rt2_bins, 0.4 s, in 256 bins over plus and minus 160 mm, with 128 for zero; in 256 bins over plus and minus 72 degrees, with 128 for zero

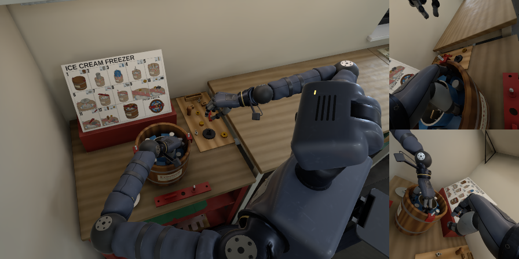R 450 -200 303, 35 24 -90, 74 52 43, 6, tips 15 32 125, 15 62 126, 6 44 74, -10 40 66, -22 39 59. L 495 -38 149, -2 -12 -99, -12 98 -12, 85, tips 15 4 124, 24 -96 126, 6 -97 126, -10 -40 66, -22 -39 60. Base. Camera 105 395 1063, 36 -51 -78, -77 -64 6

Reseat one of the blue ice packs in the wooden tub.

0 128 128 128 128 128 128 238 128 128 128 128 128 128 128 128 128 128 128 128 128 128 128 129 126 128 128 128 128 36 128 127 128 128 128 128 128 128 128 128 128 128 128 128 128 128 128 128
